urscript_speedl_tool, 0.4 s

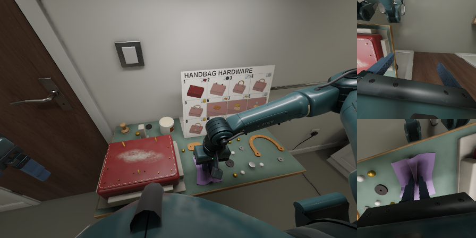R 110 467 228, 0 100 0, -99 0 -14, 12. L -392 309 129, -1 100 0, -100 -1 -1, 110. Base. Head -10 43. Camera 482, 0 68 73, 100 0 0

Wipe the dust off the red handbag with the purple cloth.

speedl(in_tool([0.000, 0.000, 0.000, 0.00, 0.00, 0.00]), a=5) # right
rq_move(242) # right
speedl(in_tool([0.000, 0.000, 0.000, 0.00, 0.00, 0.00]), a=5) # left
rq_move(0) # left
set_base([0.000, 0.000, 0.000])
set_head([0.00, 0.00])
